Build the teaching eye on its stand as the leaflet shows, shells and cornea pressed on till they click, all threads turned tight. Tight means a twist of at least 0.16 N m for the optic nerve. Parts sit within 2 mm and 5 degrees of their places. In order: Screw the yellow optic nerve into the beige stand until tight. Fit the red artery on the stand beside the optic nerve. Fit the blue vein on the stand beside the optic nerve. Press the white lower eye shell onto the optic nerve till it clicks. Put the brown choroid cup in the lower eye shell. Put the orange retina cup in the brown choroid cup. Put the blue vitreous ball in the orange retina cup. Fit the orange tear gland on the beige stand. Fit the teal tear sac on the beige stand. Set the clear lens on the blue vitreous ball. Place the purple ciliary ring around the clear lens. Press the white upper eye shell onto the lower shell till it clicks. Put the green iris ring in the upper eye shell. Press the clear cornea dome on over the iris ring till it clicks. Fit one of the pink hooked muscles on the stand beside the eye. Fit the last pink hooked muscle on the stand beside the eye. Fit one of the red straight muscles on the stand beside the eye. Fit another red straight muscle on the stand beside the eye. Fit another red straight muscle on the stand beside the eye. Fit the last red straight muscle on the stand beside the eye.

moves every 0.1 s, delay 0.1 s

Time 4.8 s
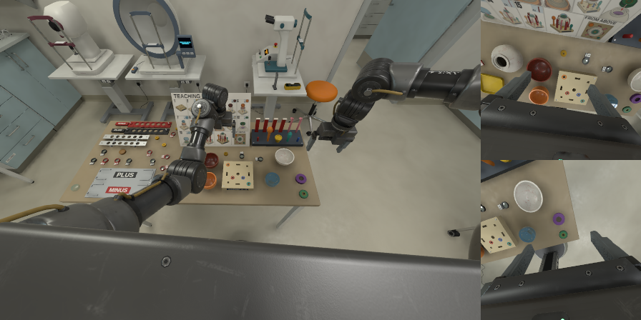C557 R585627346500600500600500494110e625535306 L478642377500600500600500493110e460610306

hold
B500500503
B501500509
B503500520
L499500500 B504500530
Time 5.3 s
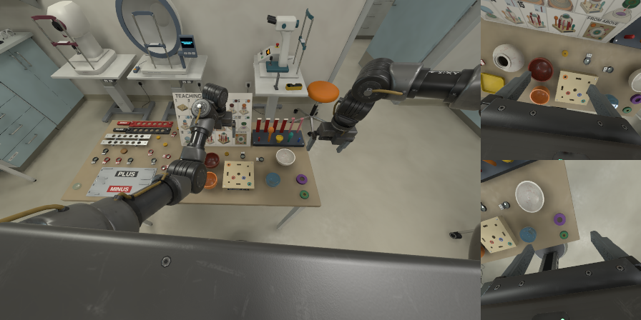C557 R585627346500600500600500493110e625535305 L478642377500600500600500493110e460610306

R497500502 L497501501 B505500540
B506500549
B507500558
B508500565
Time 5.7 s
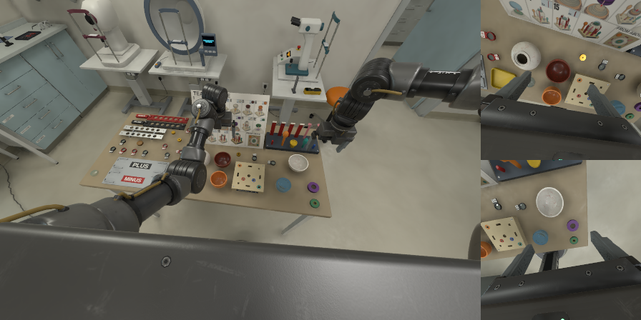C557 R585627346500600500600500494110e626535303 L478642377500600500600500493110e461610306

B509501571
R499500500 L499500500 B510501576
R498500501 L498500500 B510501580
B511501584
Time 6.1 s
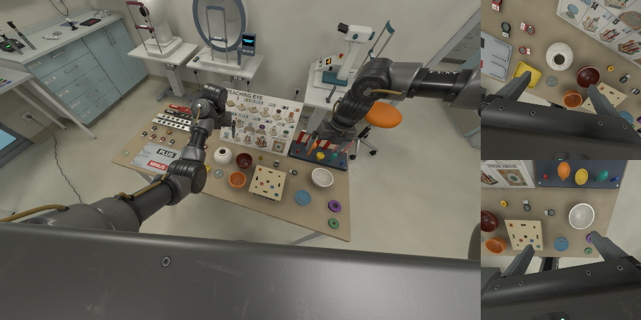C557 R585627346500600500600500494110e627535302 L478642377500600500600500493110e462610306

B511501586
B511501586
B511501586
B511501583
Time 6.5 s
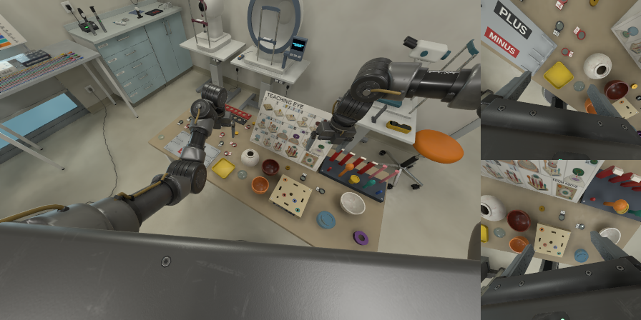C557 R584627346500600500600500494110e627535302 L477642377500600500600500493110e462610306

B510501581
B509501576
B509501570
B508501563
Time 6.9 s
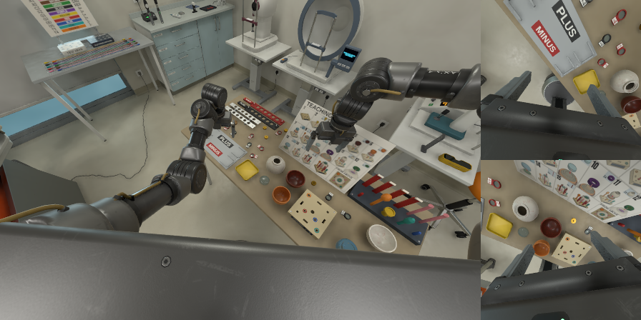C557 R584627346500600500600500494110e626535302 L477642377500600500600500493110e462610306

L501499499 B507501557
R501500499 B506500549
B505500539
R502500498 B504500530
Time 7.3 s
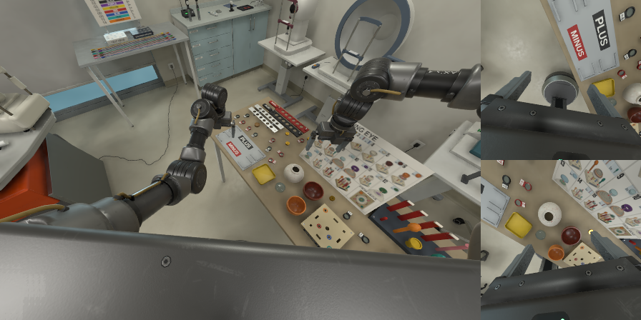C557 R585627346500600500600500494110e626535304 L478642377500600500600500493110e461610306

L502500499 B503500520
B501500509
R502499499 L503500500 B501500498
B502500487
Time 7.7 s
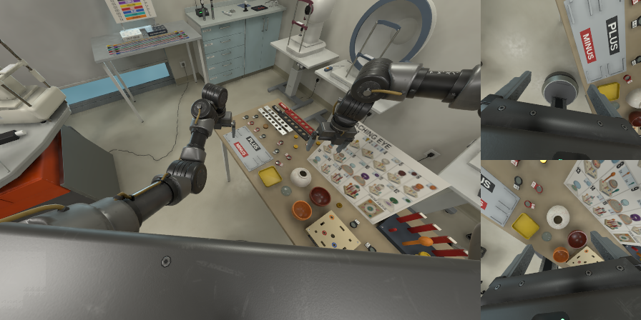C557 R585627345500600500600500493110e625535306 L478642377500600500600500493110e460610305

B504500474
R501501500 B506500462
R502501500 L502500500 B508500451
B509500442
